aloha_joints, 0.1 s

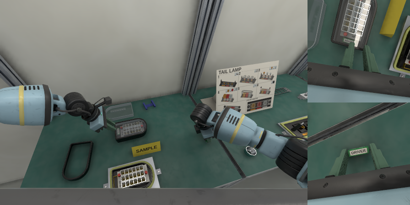R joints 60 33 -73 86 -140 98 135, 469 -282 30, 4 -40 -92, -100 -9 -1, 48. L joints 103 48 -121 102 -85 37 -23, 466 198 119, 14 -40 -91, -95 -33 -1, 20. Torso joints 504. Base. Head 0 46. Camera 112 0 650, 70 0 -72, 0 -100 0
[1.801, 0.836, -2.120, 1.782, -1.476, 0.642, -0.403, 0.18, 1.055, 0.583, -1.266, 1.494, -2.436, 1.706, 2.352, 0.43, 0.504, 0.000, 0.000, 0.000, 0.001, 0.802]

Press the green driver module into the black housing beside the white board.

[1.801, 0.836, -2.120, 1.782, -1.476, 0.642, -0.403, 0.18, 1.055, 0.583, -1.266, 1.494, -2.436, 1.706, 2.352, 0.30, 0.504, 0.000, 0.000, 0.000, 0.001, 0.802]
